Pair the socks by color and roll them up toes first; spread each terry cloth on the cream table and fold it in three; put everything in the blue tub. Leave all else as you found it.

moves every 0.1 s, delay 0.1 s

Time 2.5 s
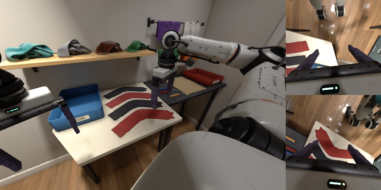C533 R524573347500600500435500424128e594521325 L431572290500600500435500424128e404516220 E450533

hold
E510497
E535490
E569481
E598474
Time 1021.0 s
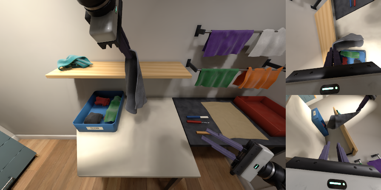C538 R567597307427500568534413536029e594600190 L487525345518573565499567425003e406496279 E500538

hold
L500500500500501503500
L500500500500503505500
L500499500501506508500
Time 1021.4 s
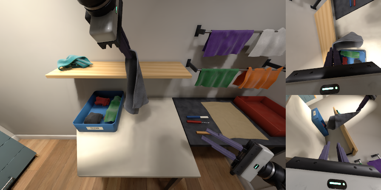C538 R567597307427500568534413536029e594600190 L487525345517574565498567426003e407496279 E500538

L500498501502507511500
L500498501502507512500
L500499501502508512500
L500499501503508511500
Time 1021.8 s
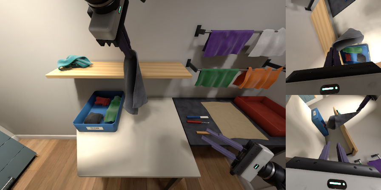C538 R567597307427500568534413536029e594600190 L487525345513574566481567428003e410494279 E500538

L500498501503507511500
L500498500502508512500
L500499501502508512500
L500499501503507511500
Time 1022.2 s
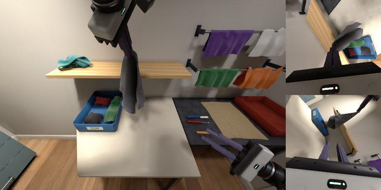C538 R567597307427500568534413536029e594600190 L487524345508574567461564434003e412492279 E500538

L500499501503507511500
L500499501502508512500
L500499502502508512500
L500500501501508511500e506495497
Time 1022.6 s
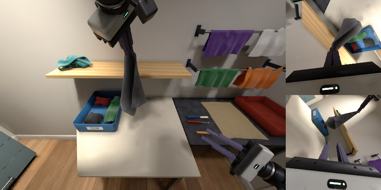C538 R567597307427500568534413536029e594600190 L487524346503572569443558442003e415491279 E500538

L500500500500507511500
L500500501500507512500
L500500501500508512500
L500500501499508512500
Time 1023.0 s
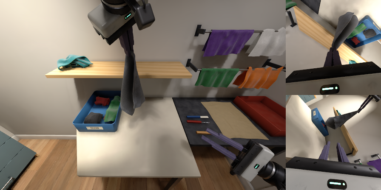C538 R567597307427500568534413536029e594600190 L487523346498571570427547450003e418489279 E500538

L500499501499507511500
L500500501499507511500
L500500502499508512500
L500500502499508512500
